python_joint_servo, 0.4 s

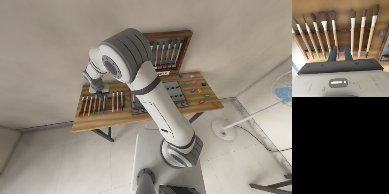R joints -58 34 98 4 45 41, 351 482 69, -2 6 -100, 24 -97 -7, 22. Torso joints 448. Base. Camera -6 156 655, 55 4 -83, 8 -100 0
arm.servo_j([-1.007, 0.598, 1.719, 0.075, 0.783, 0.716])
arm.gripper.move(0.022)
torso.move(0.448)
base.move(0.000, 0.000, 0.000)

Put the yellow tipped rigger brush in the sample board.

arm.servo_j([-1.135, 0.788, 1.397, 0.017, 0.949, 0.888])
